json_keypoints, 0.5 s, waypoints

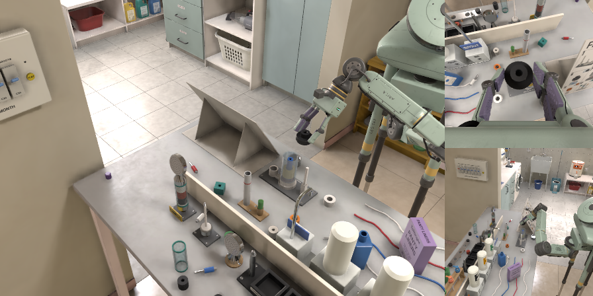R 640 -222 1155, 57 -27 -78, -42 -91 0, 54. Base. Camera 1626 188 1944, -61 -47 -64, -60 80 -1
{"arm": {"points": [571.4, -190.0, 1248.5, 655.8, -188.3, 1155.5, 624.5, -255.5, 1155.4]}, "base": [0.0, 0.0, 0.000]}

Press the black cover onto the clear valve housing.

{"arm": {"points": [563.7, -228.8, 1167.3, 644.2, -239.9, 1073.7, 613.3, -293.3, 1073.9]}, "base": [-0.1, -0.1, 0.000]}
